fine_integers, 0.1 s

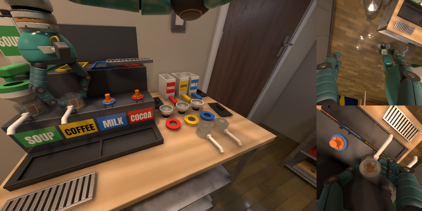R 528 -27 155, 1 2 -100, -35 94 1, 38, tips 0 -27 145, 12 28 146, -12 28 146. L 264 339 361, 0 0 -100, 0 -100 0, 126, tips 0 75 145, 12 -74 147, -12 -74 147. Base. Head -38 31. Camera 178 -55 285, 67 -52 -52, -61 -79 0
52789,-2732,15503,-5614,30822,242,3807,0,-2703,14493,1151,2821,14619,-1152,2807,14584,26424,33881,36141,31406,-3,27,12610,0,7514,14545,1152,-7404,14655,-1152,-7404,14655,0,0,0,-6612,5471

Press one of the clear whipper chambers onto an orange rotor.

52643,-2754,14003,-5647,30875,195,2328,0,421,13189,1152,166,13775,-1151,256,13730,26540,33885,36132,31402,-4,14,12610,0,7514,14545,1151,-7404,14655,-1152,-7404,14655,-5,7,2,-6605,5468
